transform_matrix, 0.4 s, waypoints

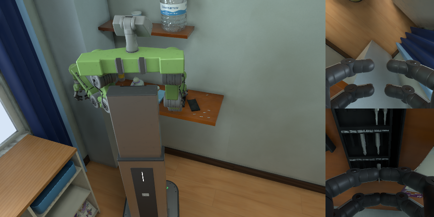R 585 -262 940, 34 -4 -94, 11 99 0, 0, tips 18 -7 130, 18 7 130, -18 6 130, -18 -6 130. L 368 484 1069, 1 0 -100, -34 94 0, 14, tips 18 15 131, 18 -14 130, -18 -14 130, -18 15 130. Base. Camera -1094 -211 2093, 79 5 -61, 3 -100 -4
right matrix: -0.933 0.115 0.340 0.585 0.108 0.993 -0.038 -0.262 -0.342 0.002 -0.940 0.940; gripper: 0.000; thumb: 0.018 -0.007 0.130; index: 0.018 0.007 0.130; middle: -0.018 0.006 0.130; ring: -0.018 -0.006 0.130
left matrix: -0.941 -0.339 0.007 0.368 -0.339 0.941 -0.001 0.484 -0.006 -0.004 -1.000 1.069; gripper: 0.014; thumb: 0.018 0.015 0.131; index: 0.018 -0.014 0.130; middle: -0.018 -0.014 0.130; ring: -0.018 0.015 0.130
base: 0.000 0.000 0.000

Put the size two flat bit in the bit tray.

right matrix: -0.933 0.115 0.341 0.582 0.108 0.993 -0.038 -0.262 -0.343 0.001 -0.939 0.936; thumb: 0.018 -0.003 0.128; index: 0.018 0.001 0.126; middle: -0.018 0.001 0.127; ring: -0.018 -0.001 0.127
left matrix: -0.941 -0.339 0.007 0.368 -0.339 0.941 -0.001 0.484 -0.006 -0.004 -1.000 1.070; thumb: 0.018 0.016 0.130; index: 0.018 -0.015 0.130; middle: -0.018 -0.015 0.130
